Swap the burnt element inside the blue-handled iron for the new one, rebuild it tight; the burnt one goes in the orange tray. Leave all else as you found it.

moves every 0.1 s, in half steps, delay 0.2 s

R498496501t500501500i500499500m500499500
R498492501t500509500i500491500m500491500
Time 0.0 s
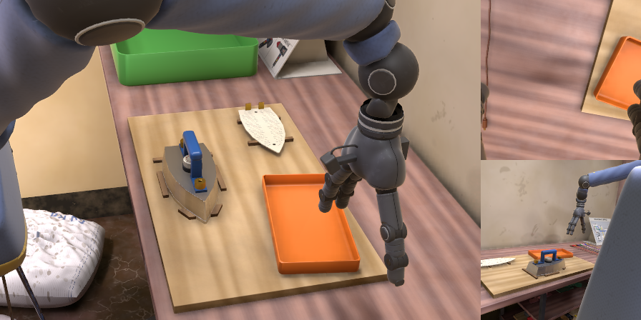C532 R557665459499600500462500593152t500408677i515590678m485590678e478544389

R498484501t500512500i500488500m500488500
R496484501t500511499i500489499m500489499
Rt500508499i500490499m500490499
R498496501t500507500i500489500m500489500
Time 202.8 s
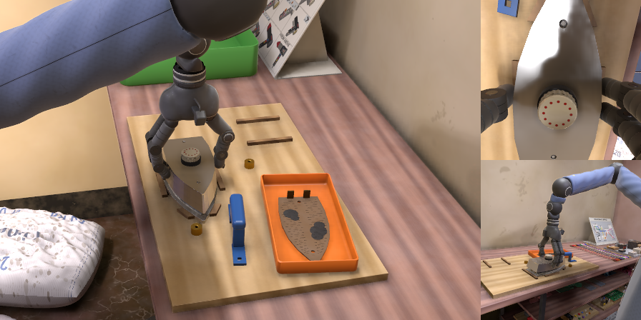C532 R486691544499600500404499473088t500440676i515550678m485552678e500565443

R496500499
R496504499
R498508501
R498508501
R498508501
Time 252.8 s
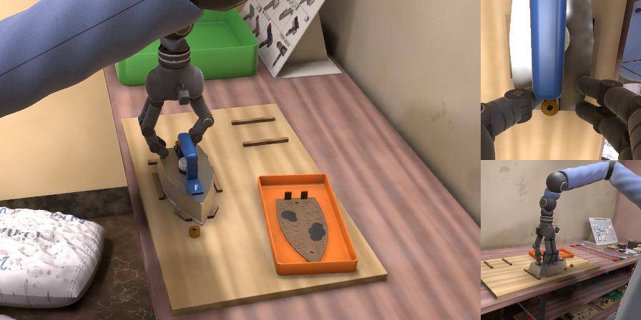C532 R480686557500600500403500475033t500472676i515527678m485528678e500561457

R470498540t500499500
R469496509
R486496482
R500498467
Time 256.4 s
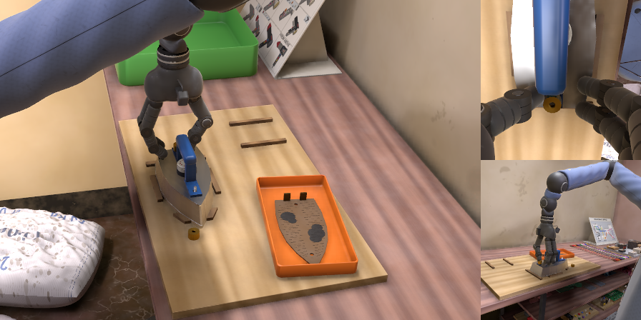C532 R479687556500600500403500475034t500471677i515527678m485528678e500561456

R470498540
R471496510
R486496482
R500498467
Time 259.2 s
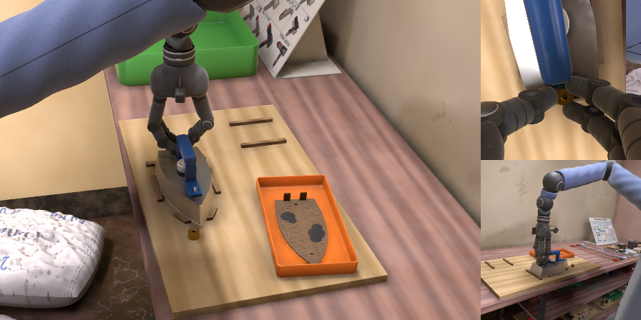C532 R481687559500600500400500501006t500485675i515514677m485513677e501563458

R496496499500554500500
R496496499500534500500t500521490i500484493m500487495e503508495
hold
R496496501500502500500
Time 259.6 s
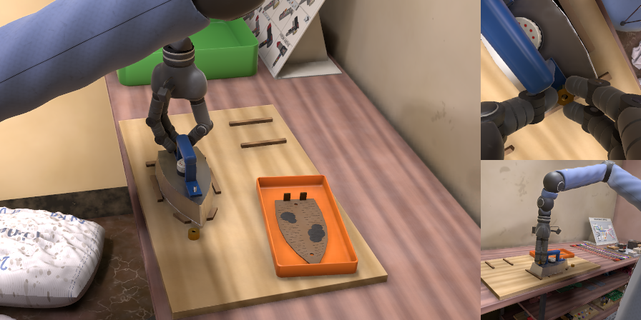C532 R481687558500600500408500539006t500485675i515514677m485513677e502565457

hold
Rt500515493i500488495m500490496
Rt500505498i500496499m500496499
R496498501500498500500t500499500i500501500m500501500
R498498501500496500500t500498500i500502500m500502500
R498498501500492500500t500498500i500503500m500504500
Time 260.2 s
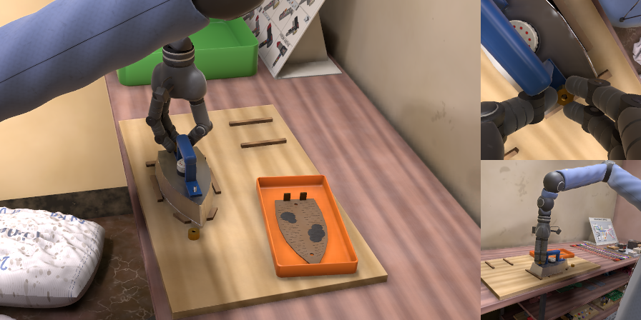C532 R481687558500600500409500541007t500485676i515514677m485514677e502564457

R498498501500470500500t500497500i500504500m500504500
R498498501500444500500t500492500i500508500m500509500e496492501
R498498501500430498500
R498496501500430498500m500505501
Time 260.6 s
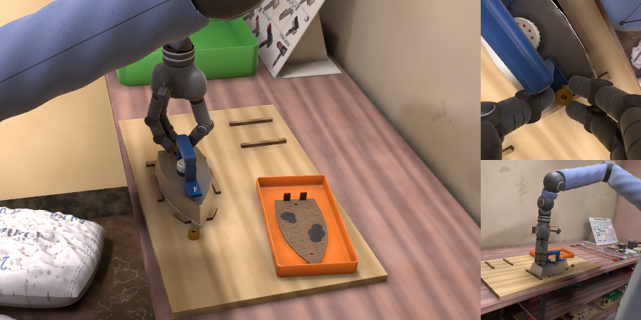C532 R480687558500600500403500526015t500481676i515518678m485518677e501564458

R498496501500444500500
R499496504500462500500t500499501
R497498503500482500500e497498503
hold
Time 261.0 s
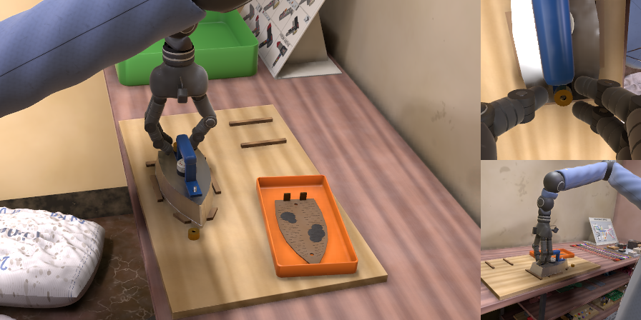C532 R480686559500600500401500485027t500474676i515524678m485524678e500562458

R498496501
R498496500500500500500
hold
R498498501t500505500i500497501m500495500
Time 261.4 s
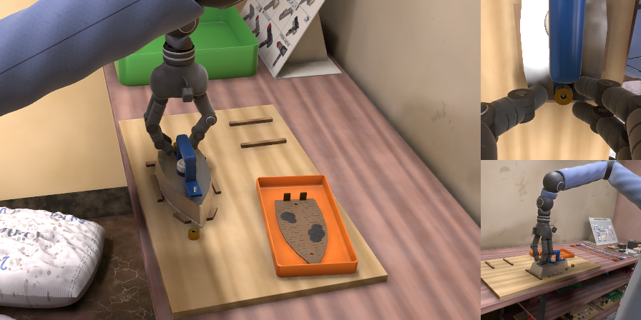C532 R481686559500600500403500477028t500474677i515524678m485524678e500561458

Rt500506500i500496501
R498498501498502500500t500506500m500495500
R498498501500504500500t500506500i500494500m500495500
R498498501500504500500t500506500i500494500m500495500
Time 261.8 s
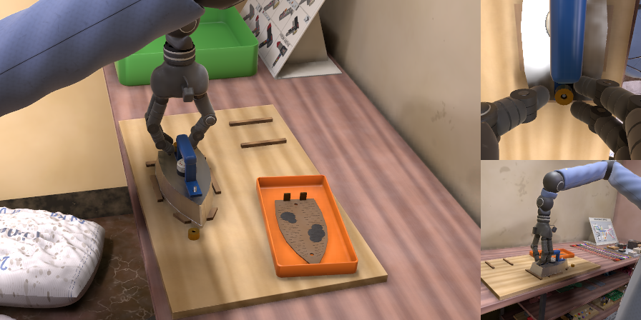C532 R481686559500600500403500477020t500478677i515522678m485520678e500561458

Rt500506500i500494500m500495500
R498498501500506500500t500503500i500494500m500499500
R498498500500524500500t500502499i500498499m500498499
R498498500500544500500t500513494i500490496m500489496
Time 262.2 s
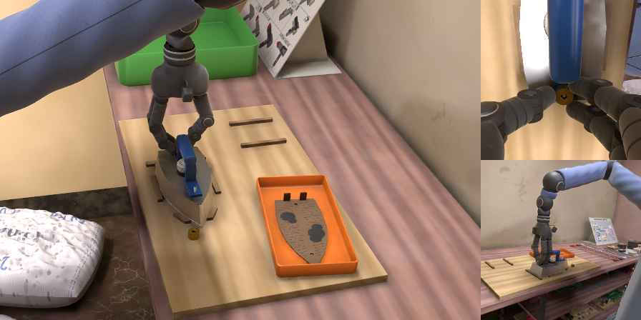C532 R481686559499600500402499479011t500483677i515517679m485517679e500561458

R498498500500554500500t500524488i500483492m500480492e503508497
R496498499498556500500t500525488i500482492
R496496499498556500500t500522489i500484493m500484493
R496496501500552500500t500523489i500484493m500483493
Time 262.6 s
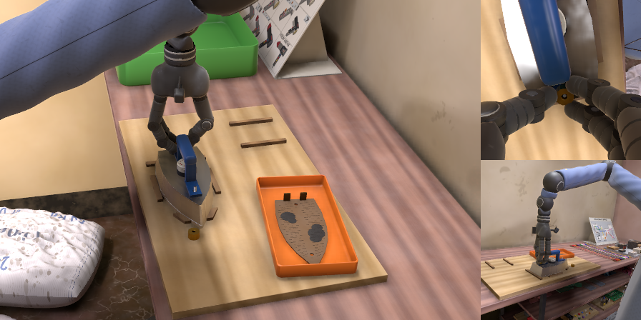C532 R481686559499600500401499510006t500486676i515514678m485515678e501563458

R496496501500534500500t500525486i500482491m500481491
Rt500526486i500481491m500479491
Rt500528484i500479490m500477489
hold
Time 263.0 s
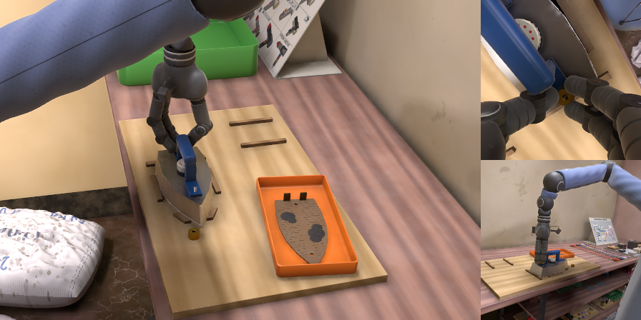C532 R481686558500600500408500540004t500487676i515513677m485515678e502565457

Rt500522489i500484493m500483493
Rt500507497i500494498m500494498
R496496501500498500500t500499500i500501500m500501500
R496498501500496500500t500498500i500502500m500502500
R498498501500492500500t500498500i500503500m500503500
R498498501500470500500t500497500i500504500m500504500e498494500
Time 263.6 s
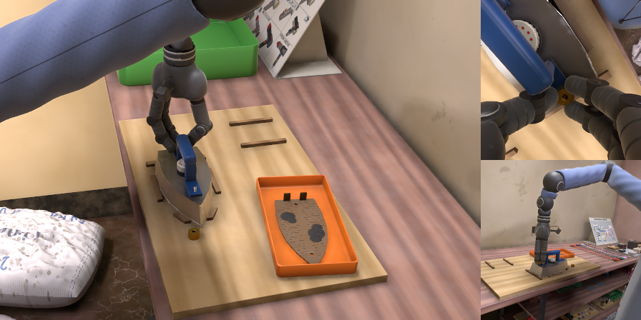C532 R481686558500600500408500539007t500485676i515514678m485515678e502565457

R498498501500444500500t500491500i500510500m500509500
R496496501500430498500t500490500i500511500m500510500
R498498501500430498500t500493500i500507500m500505500e494492499
R498498501500446498500t500498500i500502500m500501500
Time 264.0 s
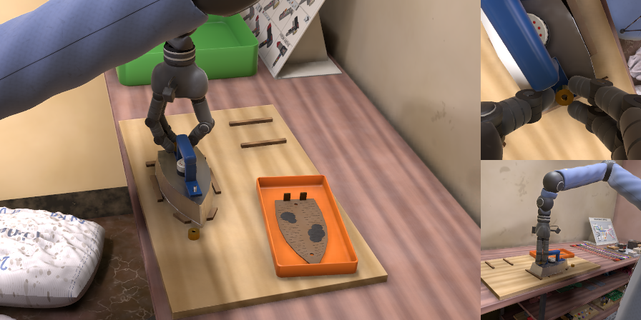C532 R480686559499600500401499513020t500478676i515521678m485522678e501563458

R497498503500464500500
R497496503500482500500
hold
R498498501
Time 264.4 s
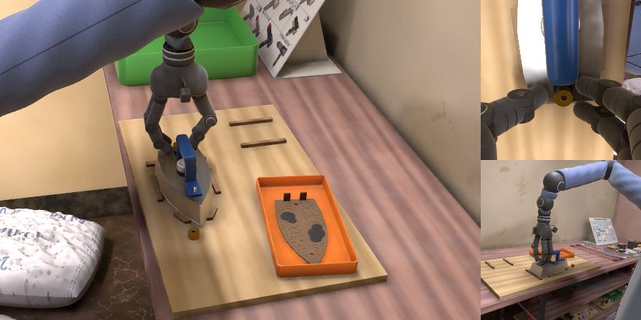C532 R480686559500600500402500479029t500474676i515525678m485525678e500561458

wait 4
R498496500
hold
hold
hold
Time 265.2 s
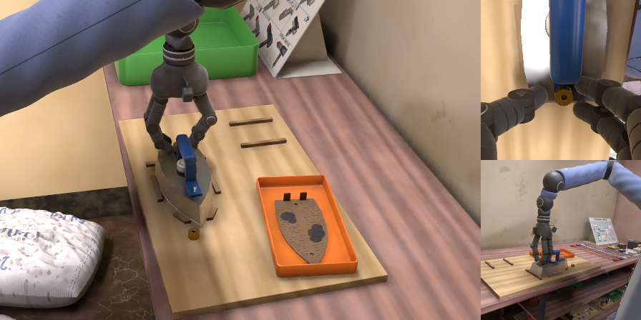C532 R481686559500600500403500477028t500474676i515525678m485525678e500561458

Rt500504500i500496500m500495500
R495498503
R495498503500502500500t500504500i500496500m500495500
R498498501500504500500t500504500i500496500m500495500
Rt500504500i500496500m500495500
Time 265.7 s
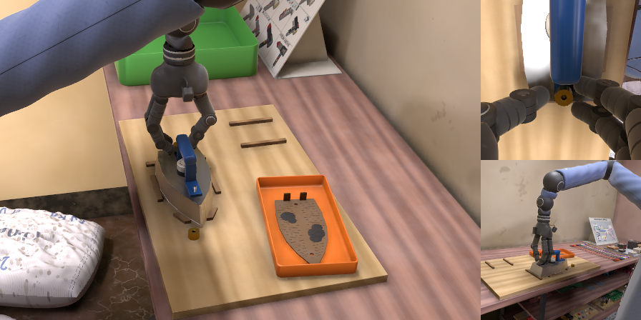C532 R480686559500600500403500477021t500477676i515522678m485521678e500561458

R498498500500506500500t500504500i500496500m500495500
R498498501500524500500t500504500i500496500m500495500
R498498500500544500500t500504500i500496500m500500499e505508497
R498498500500554500500t500499500i500496500m500500499
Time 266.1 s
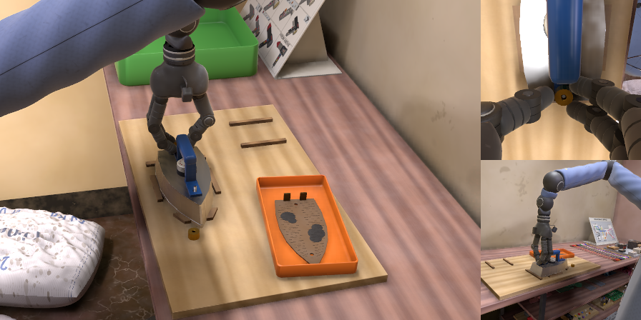C532 R480686559500600500402500480013t500481676i515518678m485517678e500562458

R496498499500556500500i500496500
R496498499500556500500t500511496i500493497m500489497
R498498500500552500500t500524489i500486493m500481493e503508497
R498498501500534500500t500531484i500479489m500475489
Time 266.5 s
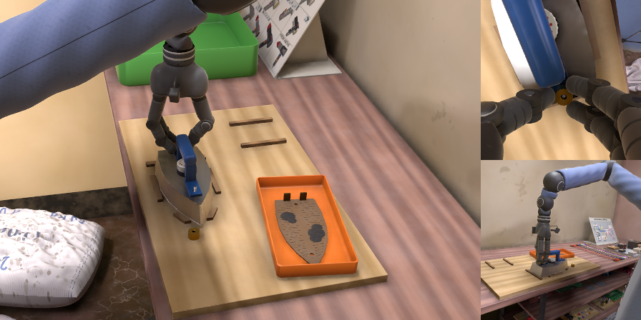C532 R480686558500600500402500520011t500481677i515514678m485517678e501564457

Rt500524488i500484493m500478491
Rt500520490i500487494m500480491
Rt500523488i500486493m500478490
Rt500519491i500488495m500482493
